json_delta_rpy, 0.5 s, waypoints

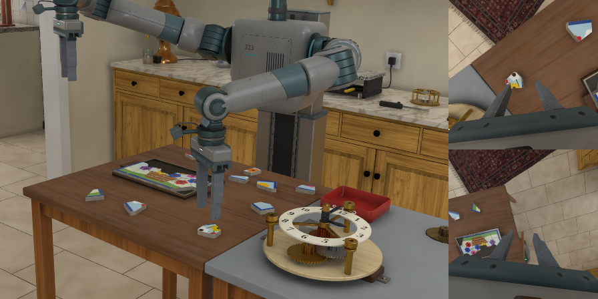R 618 -400 283, 0 0 -100, -46 -89 0, 53. L 759 204 53, -1 -1 -100, -51 -86 1, 66. Base. Camera 1874 923 607, -82 -50 -29, -53 85 4

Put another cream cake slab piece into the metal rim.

{"right": {"position": {"x": -0.1, "y": -0.1, "z": 0.0}}, "left": {"position": {"x": 19.9, "y": 21.7, "z": -7.7}, "rotation": {"roll": 0.5, "pitch": -0.3, "yaw": -1.8}}, "base": {"forward": -0.1, "left": 0.0, "turn_left": 0.0}}
